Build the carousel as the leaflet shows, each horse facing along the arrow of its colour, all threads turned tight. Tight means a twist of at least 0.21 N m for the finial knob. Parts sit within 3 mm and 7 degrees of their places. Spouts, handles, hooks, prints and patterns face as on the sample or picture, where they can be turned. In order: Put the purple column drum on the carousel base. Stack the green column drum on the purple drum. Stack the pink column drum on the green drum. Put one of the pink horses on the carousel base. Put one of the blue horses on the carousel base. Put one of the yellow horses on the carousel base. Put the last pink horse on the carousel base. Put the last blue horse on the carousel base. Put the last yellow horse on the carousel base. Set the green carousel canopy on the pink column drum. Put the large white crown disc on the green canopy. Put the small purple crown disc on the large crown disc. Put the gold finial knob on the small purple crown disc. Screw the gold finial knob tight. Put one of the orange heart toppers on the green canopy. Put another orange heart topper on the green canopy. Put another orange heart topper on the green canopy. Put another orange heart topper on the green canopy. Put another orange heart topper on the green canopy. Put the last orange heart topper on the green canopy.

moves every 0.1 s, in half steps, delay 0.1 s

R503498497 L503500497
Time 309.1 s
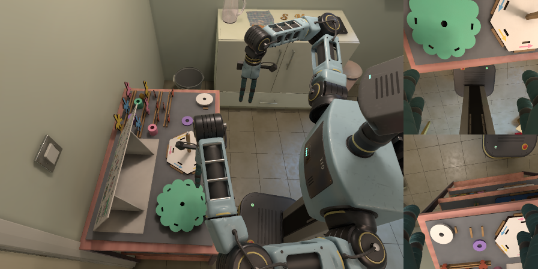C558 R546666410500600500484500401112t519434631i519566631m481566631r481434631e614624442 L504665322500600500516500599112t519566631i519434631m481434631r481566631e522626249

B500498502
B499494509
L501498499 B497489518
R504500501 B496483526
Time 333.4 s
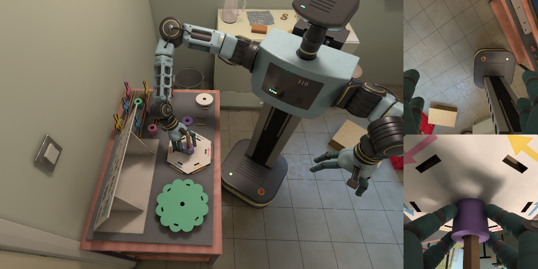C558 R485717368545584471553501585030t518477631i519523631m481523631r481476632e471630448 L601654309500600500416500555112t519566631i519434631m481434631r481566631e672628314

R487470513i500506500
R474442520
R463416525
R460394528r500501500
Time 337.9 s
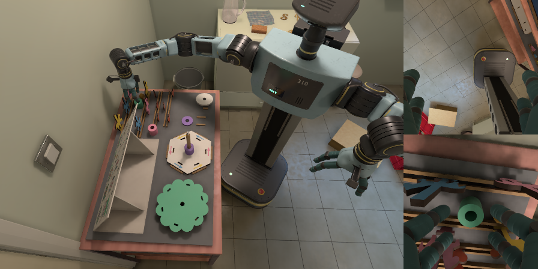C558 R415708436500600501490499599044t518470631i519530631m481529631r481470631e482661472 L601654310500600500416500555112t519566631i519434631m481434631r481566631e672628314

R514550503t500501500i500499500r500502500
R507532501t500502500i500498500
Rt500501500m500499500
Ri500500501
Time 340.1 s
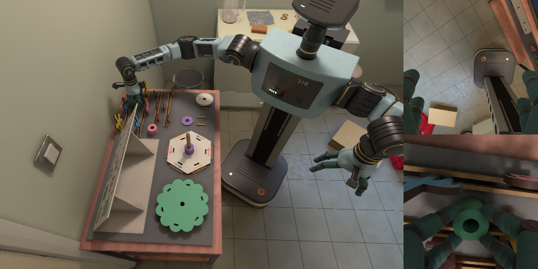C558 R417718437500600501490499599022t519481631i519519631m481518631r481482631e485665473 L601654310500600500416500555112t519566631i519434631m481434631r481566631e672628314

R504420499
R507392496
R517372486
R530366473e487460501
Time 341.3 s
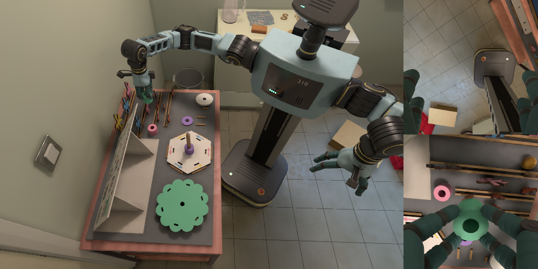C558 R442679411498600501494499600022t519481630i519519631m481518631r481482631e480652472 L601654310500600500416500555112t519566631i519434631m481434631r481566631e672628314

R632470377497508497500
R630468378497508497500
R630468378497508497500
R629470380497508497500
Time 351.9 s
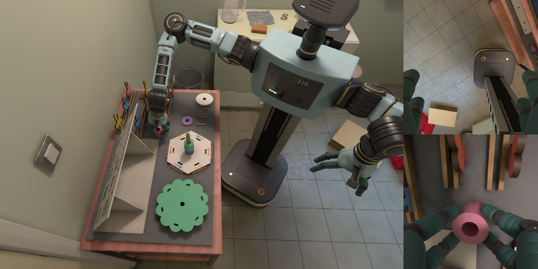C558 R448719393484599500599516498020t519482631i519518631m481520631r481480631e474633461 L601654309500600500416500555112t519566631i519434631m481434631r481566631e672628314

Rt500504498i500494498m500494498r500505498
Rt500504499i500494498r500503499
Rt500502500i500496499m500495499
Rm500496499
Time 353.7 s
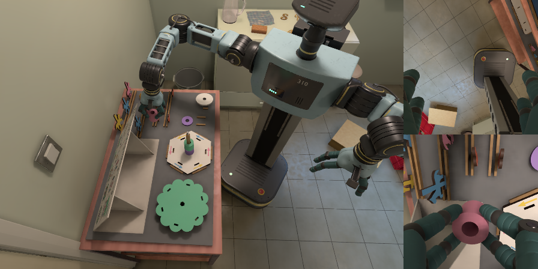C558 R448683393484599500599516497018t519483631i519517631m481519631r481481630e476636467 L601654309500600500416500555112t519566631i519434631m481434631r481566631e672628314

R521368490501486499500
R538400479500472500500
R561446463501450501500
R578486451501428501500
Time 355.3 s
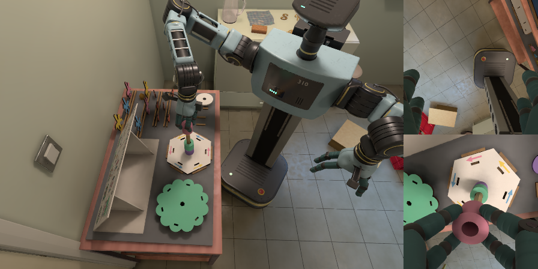C558 R486673368495599486528515595018t519483631i519517631m481519631r481481630e477613451 L601654309500600500416500555112t519566631i519434631m481434631r481566631e672628314

hold
hold
R501512501501500501500
R500526500506500503500
R500538500
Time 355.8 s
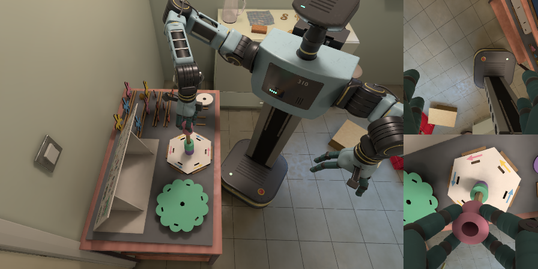C558 R486673368495599485528515595018t519483631i519517631m481519631r481481630e477613451 L601654309500600500416500555112t519566631i519434631m481434631r481566631e672628314

R500544500
R501542501
R503542503
R501548504
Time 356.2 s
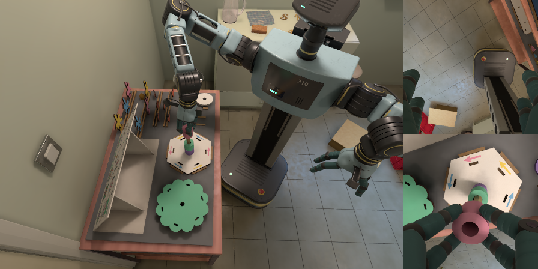C558 R486680367494599488528513595018t519483631i519517631m481519631r481481630e477612449 L601654309500600500416500555112t519566631i519434631m481434631r481566631e672628314

R500558503
R501560501
R501556501
R501544501
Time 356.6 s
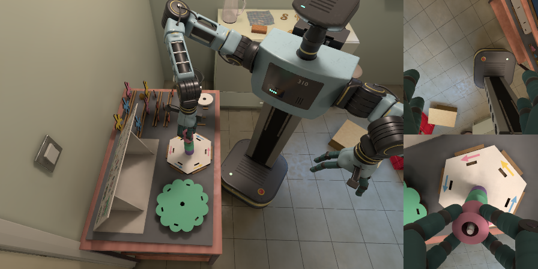C558 R486689367494599488528513595018t519483631i519517631m481519631r481481630e476614447 L601654309500600500416500555112t519566631i519434631m481434631r481566631e672628314

R501534501
R501520501
hold
hold
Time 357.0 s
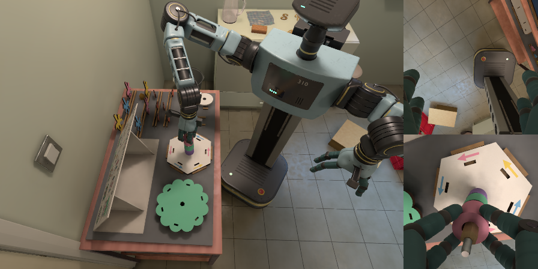C558 R486695367494599488528513595018t519483631i519517631m481519631r481481630e475615445 L601654309500600500416500555112t519566631i519434631m481434631r481566631e672628314

hold
Rt499503499i501495498m501495498r501504499
hold
Rt500501499i500497499m500497499r500502499
Rt501500500i500500501m500500501r500499500
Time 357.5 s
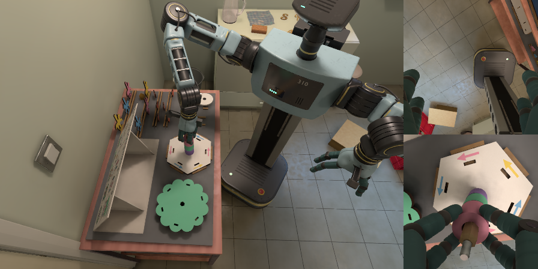C558 R486696367494599488528513595018t519483631i519517631m481519631r481481630e475615445 L601654309500600500416500555112t519566631i519434631m481434631r481566631e672628314

R501496501t500498500i500503500m500502500r500498500
Rt500496500i500505500m500504500r500496500
R501494501t500488500i500511500m500511500r500489500
Rt500486500i500513500m500513500r500487500
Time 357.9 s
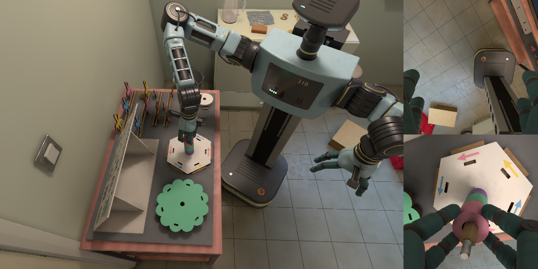C558 R486695367494599488528513595024t519480631i519521631m481521631r481479631e475615445 L601654309500600500416500555112t519566631i519434631m481434631r481566631e672628314

Rt500490500i500509500m500509500r500492500
Rm500504500
Rt499500500
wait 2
R500486503t500511500i500488500m500488500r500511500
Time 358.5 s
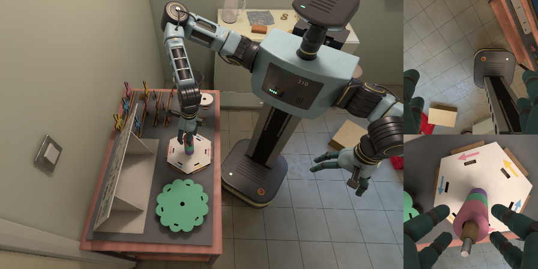C558 R486695367494599488528513595046t518469631i519531631m481531631r481469631e475615445 L601654309500600500416500555112t519566631i519434631m481434631r481566631e672628314

R500468503t500512500e501500510
R500438503t500505500i500495500m500495500r500505500e504496516
R497416506t500504499i500493498m500493498r500506499
R488412517500504500500t500502500i500497500m500497500r500503500
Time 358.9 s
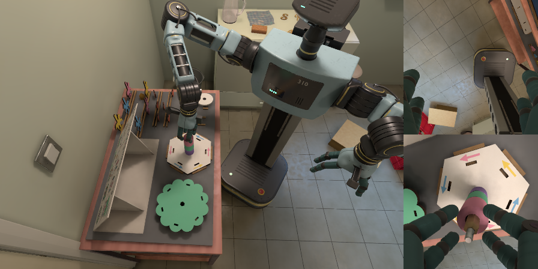C558 R486689367494599488528514595028t518478631i519522631m481522631r481477631e475615447 L601654309500600500416500555112t519566631i519434631m481434631r481566631e672628314

R474422531501510499500t500503499i500495499m500495499
R451452553504520499500t500504499i500495499m500495499r500505499
R430480574504530499500t500501501i500500501m500500501r500501501
R410506594506540497500t500501500i500497499m500497499r500503499
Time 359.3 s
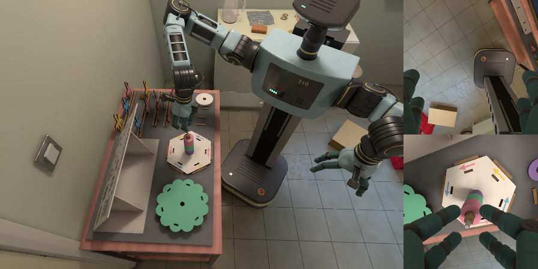C558 R481678373494599488534513593019t518482630i519517630m481517630r481482630e476616454 L601654309500600500416500555112t519566631i519434631m481434631r481566631e672628314

R398520608507548496500t500499501i500502501m500502501r500499501
R393530616507554496500
R391534618509556494500e521676547
R393538619510558493500e529642533
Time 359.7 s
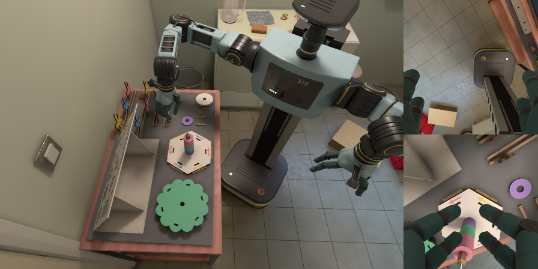C558 R464680389494599492557510581020t518481631i519518631m481518631r481481631e476637467 L601654310500600500416500555112t519566631i519434631m481434631r481566631e672628314

R391538623510560493500e534584534
R390538625511560494500i500501500e532548536
R390536625510558496500e525518531
R395532616507552496500e518504524
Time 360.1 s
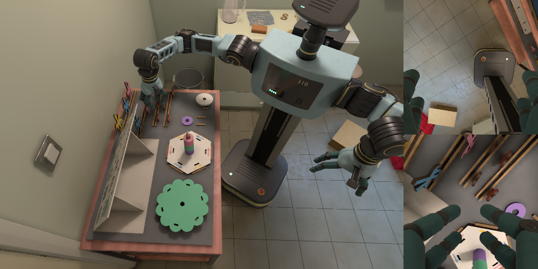C558 R446686408498600497580504560021t518481631i519519631m481519631r481481631e481657473 L601654309500600500416500555112t519566631i519434631m481434631r481566631e672629314

R407528605506544497500
R427524583504532499500
R447520560504522501500
R468514536504512501500
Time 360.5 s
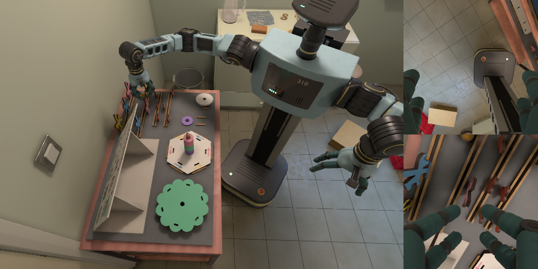C558 R432690424500600499592500540022t518481631i519519631m481519631r481481631e484658476 L601654310500600500416500555112t519566631i519434631m481434631r481566631e672628314

hold
hold
hold
hold
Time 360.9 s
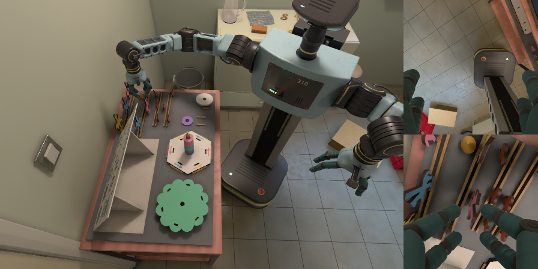C558 R429692427500600500593500536022t518481631i519519631m481519631r481481631e484658476 L601654310500600500416500555112t519566631i519434631m481434631r481566631e672628314

hold
R504502499500512500500
R507506496500524500500
R511514492500542500500
R513526487500554500500
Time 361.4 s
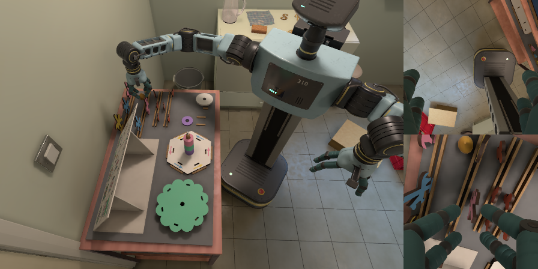C558 R429693427500600500596500529022t518481631i519519631m481519631r481481631e484658476 L601654310500600500416500555112t519566631i519434631m481434631r481566631e672628314

R511550489499548501500
R507574493499532501500
R506588497
R504590501
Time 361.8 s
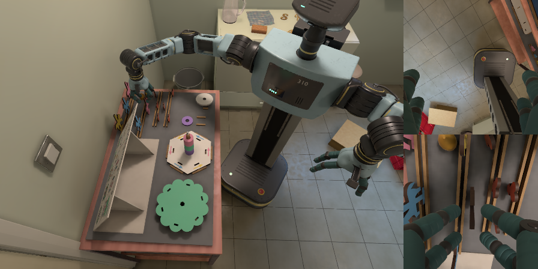C558 R431701425500600500600500506022t518481631i519519631m481519631r481481631e485660476 L601654309500600500416500555112t519566631i519434631m481434631r481566631e672628314

R504574501
R504556501
R503532500
R501514501
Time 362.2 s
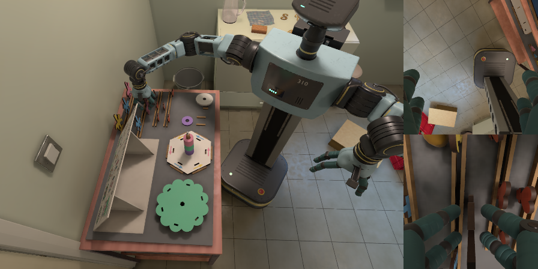C558 R431713425500600500600500504022t518481631i519519631m481519631r481481631e487663477 L601654310500600500416500555112t519566631i519434631m481434631r481566631e672628314

R501504501
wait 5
R503498500
hold
hold
Rt500505500i500495500m500495500r500505500
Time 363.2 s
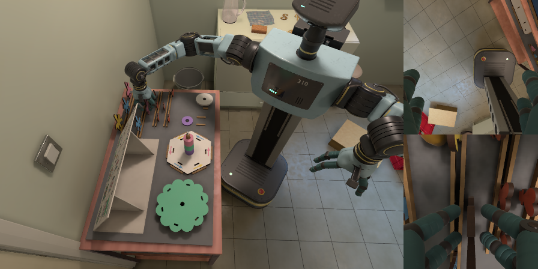C558 R431714425500600500600500504022t518481631i519519631m481519631r481481631e487663477 L601654310500600500416500555112t519566631i519434631m481434631r481566631e672628314

hold
Rt500505500i500495500m500495500r500505500
Rt500505500i500495500m500495500r500505500
Rt500505500i500495500m500495500r500505500
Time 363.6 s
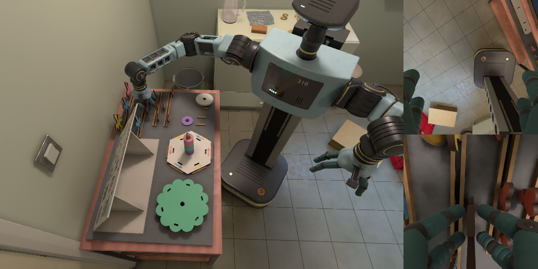C558 R431714425500600500600500504012t518486631i519515631m481514631r481486631e487663477 L601654310500600500416500555112t519566631i519434631m481434631r481566631e672628314

R503500500t500505500i500495500m500495500r500505500
Rt500505500i500495500m500495500r500505500
Rt500505500i500495500m500495500r500505500
Rt500505498i500492497m500492497r500508497
